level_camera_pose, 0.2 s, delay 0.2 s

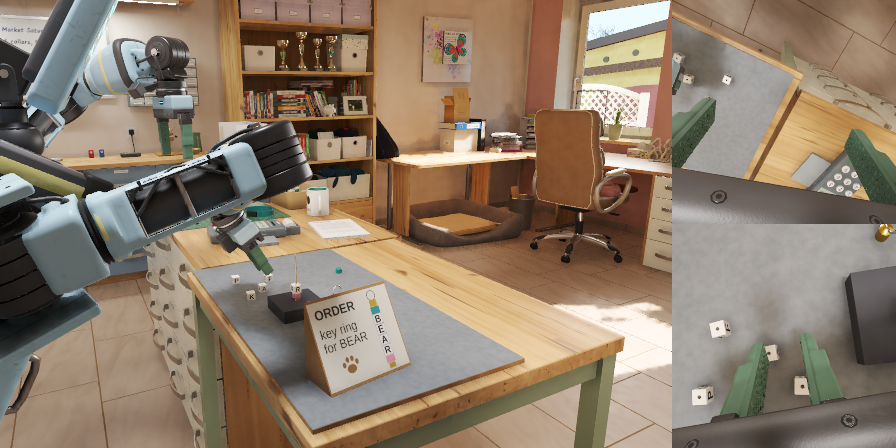R -159 351 1026, 43 87 26, 53 -1 -85, 28. L -360 117 1146, 0 100 0, -64 0 77, 110. Base. Camera 425, 0 25 97, 100 1 0
R460588507543587526553499415028 L410529537500600500436500577110 B500500500

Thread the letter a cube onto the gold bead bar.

R458594512542587527554500416028 L410529536
